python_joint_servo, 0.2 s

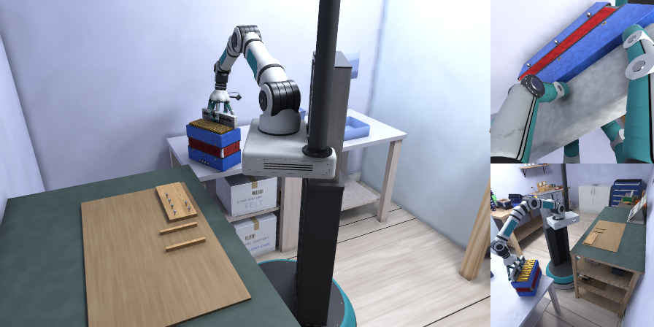R joints 64 58 64 11 66 -124, 384 -565 882, 9 21 -97, 56 80 22, 22, tips 0 -20 146, 89 -29 145, 12 14 146, -12 14 146, -98 -32 141. Torso joints 693. Base. Camera 38 1203 1510, 10 -89 -44, -99 -11 -1
arm.servo_j([1.117, 1.020, 1.114, 0.188, 1.159, -2.172])
arm.gripper.move(0.022)
arm.move_thumb(0.000, -0.020, 0.146)
arm.move_index(0.089, -0.029, 0.145)
arm.move_middle(0.012, 0.014, 0.146)
arm.move_ring(-0.012, 0.014, 0.146)
arm.move_little(-0.098, -0.032, 0.141)
torso.move(0.693)
base.move(0.000, 0.000, 0.000)

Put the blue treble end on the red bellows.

arm.servo_j([1.119, 1.023, 1.101, 0.195, 1.179, -2.175])
arm.gripper.move(0.007)
arm.move_thumb(0.001, 0.010, 0.125)
arm.move_index(0.089, -0.028, 0.146)
arm.move_middle(0.015, -0.008, 0.135)
arm.move_ring(-0.016, -0.011, 0.133)
arm.move_little(-0.100, -0.032, 0.140)
